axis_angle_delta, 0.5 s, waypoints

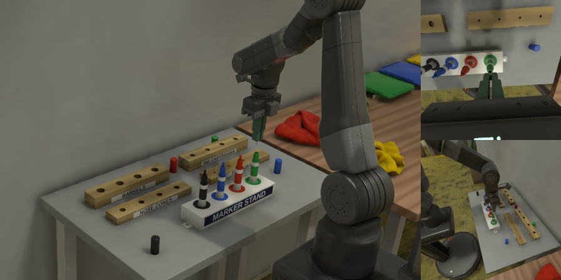R 469 -158 182, 0 0 -100, 1 -100 0, 4. Base. Camera -517 1135 960, 60 -67 -44, -72 -69 8

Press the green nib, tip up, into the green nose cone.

position: -0.5 0.2 -0.8; rotation: 0.35 0.94 -0.04 0.3; gripper: 0.0
base: 0.0 0.0 0.0
